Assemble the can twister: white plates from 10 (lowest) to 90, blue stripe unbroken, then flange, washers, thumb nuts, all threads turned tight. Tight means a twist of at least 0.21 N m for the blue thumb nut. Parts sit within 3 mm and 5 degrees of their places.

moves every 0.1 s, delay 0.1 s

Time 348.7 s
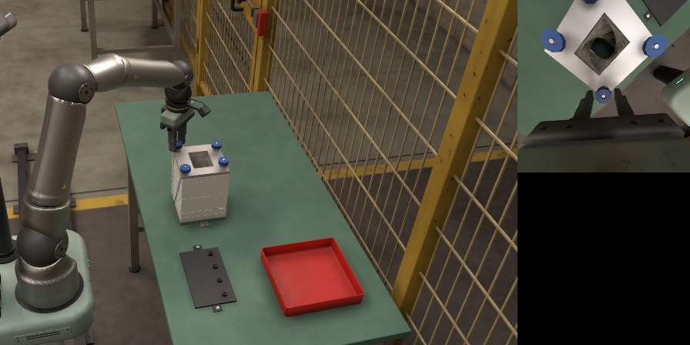C538 R468770622500600500477500403039e416684553

R500500500500450500461
R500500500500472500500
R500500500500498500500
R500500500500525500500
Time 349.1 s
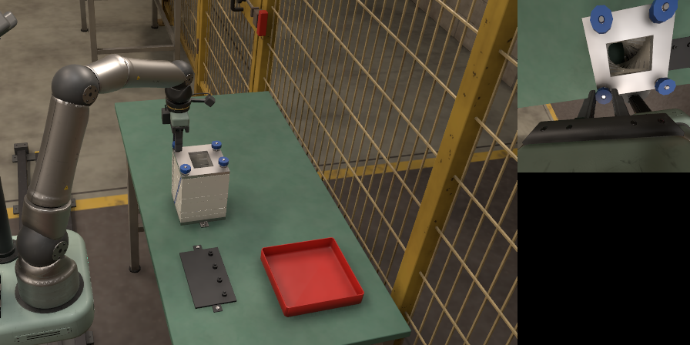C538 R468770622500600500520500402028e418684552

R500500500500546500500
R500500500500553500500e493500505
R500500500500554500500
R500500500500554500500
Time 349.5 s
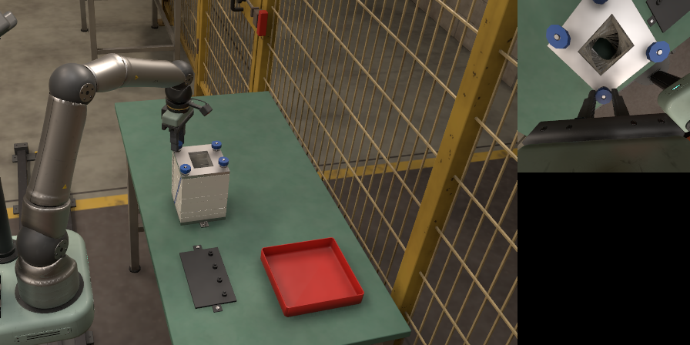C538 R468770622500600500447500415028e415684554

R500500500500554500500
R500500500500555500500
R500500500500555500500
R500501500500554500500e492501505
